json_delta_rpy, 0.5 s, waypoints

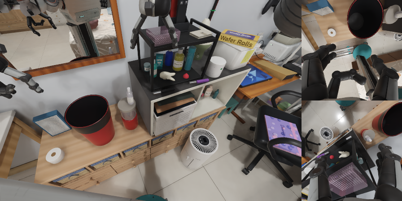R 573 53 638, 0 0 -100, 0 100 0, 126, tips 0 -75 145, 23 74 147, 0 74 147, -23 74 147. L 372 486 536, 2 -12 -99, 25 -96 12, 89, tips 0 59 145, 23 -48 147, 0 -48 147, -23 22 97. Base. Head 7 48. Camera 128 10 827, 66 8 -74, 12 -99 0

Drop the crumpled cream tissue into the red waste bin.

{"right": {"position": {"x": 0.3, "y": -0.3, "z": -0.4}}, "left": {"position": {"x": 22.6, "y": -123.6, "z": -28.2}, "rotation": {"roll": 0.6, "pitch": -4.5, "yaw": 3.8}, "thumb": {"thumb_x": 0.0, "thumb_y": 0.1, "thumb_z": -0.1}, "index": {"index_x": 0.0, "index_y": -1.0, "index_z": 0.5}, "middle": {"middle_x": 0.0, "middle_y": -1.0, "middle_z": 0.5}, "ring": {"ring_x": 0.0, "ring_y": 0.1, "ring_z": -0.3}}, "base": {"forward": 0.0, "left": -0.1, "turn_left": 0.0}, "head": {"pan": 0.1, "tilt": 0.0}}
